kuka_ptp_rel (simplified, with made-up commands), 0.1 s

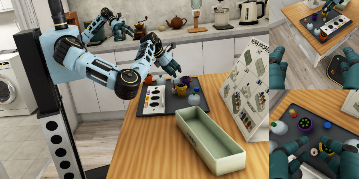R joints 52 36 -53 110 40 -88 135, 554 -123 985, 54 9 -84, 17 -99 0, 21, tips 19 -18 131, 19 19 131, -19 19 131, -19 -19 131. L joints -10 66 41 117 -67 89 -124, 406 322 1139, 36 -66 -66, -86 -51 3, 112, tips 19 66 131, 19 -66 131, -19 -66 131, -19 66 131. Torso joints 718. Camera 160 -1163 1385, 15 91 -39, 96 -22 -15

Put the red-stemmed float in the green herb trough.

R: PTP_REL {A1 -0.51, A2 0.02, A3 -0.29, A4 -0.31, A5 -0.50, A6 0.72, A7 -0.02}
